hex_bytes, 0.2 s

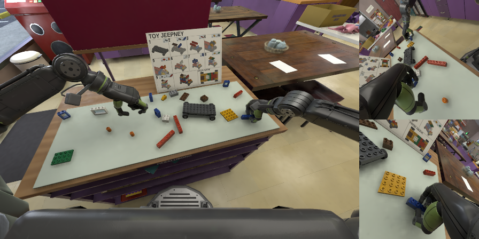R 339 457 369, 1 100 0, -2 0 100, 5, tips 17 32 107, 18 61 108, 6 44 74, -10 40 66, -21 39 59. L -177 359 304, 0 100 -1, -99 0 -17, 19, tips 17 -23 107, 17 -71 108, 6 -43 75, -10 -40 66, -22 -39 60. Base. Head 0 52. Camera 472, 0 79 61, 100 0 0

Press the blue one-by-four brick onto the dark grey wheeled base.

8087FC7E2800800800FFF80E8347E380D7D47E58008007E68027F57DF8008007E6800800800800800800CCD800800800800800800800800800800800800800800800800800800800800
